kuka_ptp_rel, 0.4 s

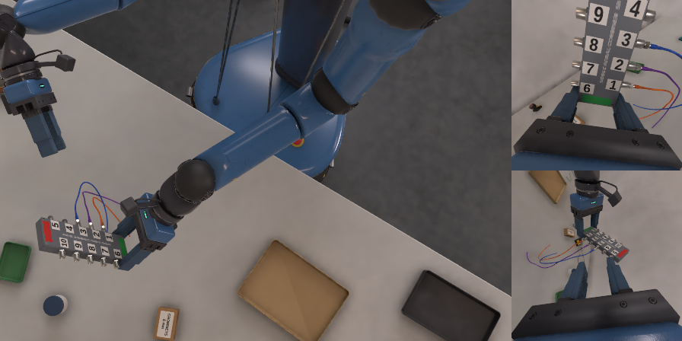R joints 16 5 111 65 -85 35, 550 -138 351, 50 79 -34, 25 24 94, 36. L joints -17 2 99 -7 -39 155, 628 63 245, 87 -19 -46, -42 -78 -47, 60. Torso joints 816. Base. Camera 461 270 1326, -11 -9 -99, -62 78 0

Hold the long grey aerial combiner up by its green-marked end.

R: PTP_REL {A1 2.13, A2 5.29, A3 -7.18, A4 9.21, A5 0.71, A6 36.82}
L: PTP_REL {A1 1.03, A2 2.57, A3 -0.60, A4 20.93, A5 -2.07, A6 6.31}
L: GRIP(49.7)
